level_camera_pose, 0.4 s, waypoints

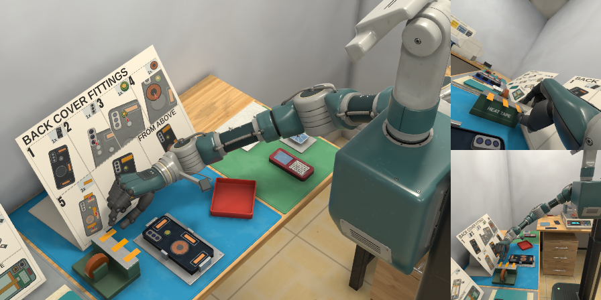R -250 1219 1004, -53 66 -54, -55 -75 -37, 11, tips 15 28 124, 15 65 125, 6 44 74, -10 40 66, -22 39 60. Base. Camera 1294, -1 70 71, 100 1 0
R438805501447566446445425463011t500500500i500500500m500500500r500500500l500500500 B500500500

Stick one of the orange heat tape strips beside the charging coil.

R436806501448564443448424462012t500500501
